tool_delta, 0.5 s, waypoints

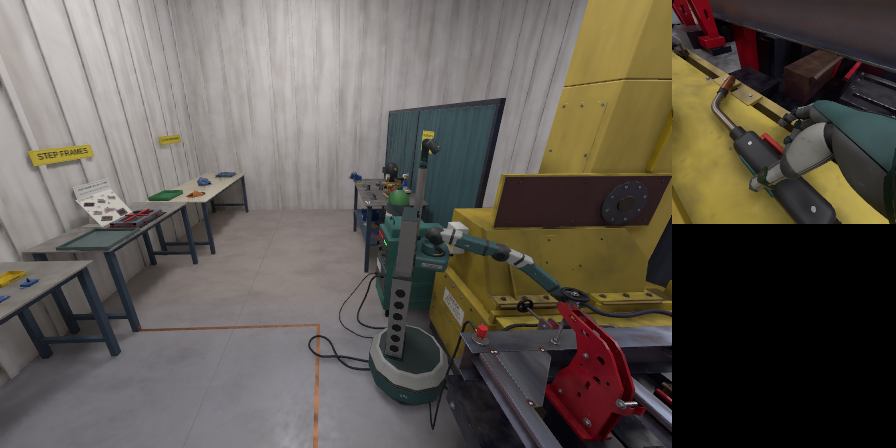R 1328 1024 1088, 47 83 32, 36 15 -92, 60, tips 23 -4 125, 30 97 125, 6 45 112. Base. Camera 1804, 0 37 93, 100 0 0

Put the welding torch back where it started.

R503488505501500498485t497506501i500500500m499497498 B500500500
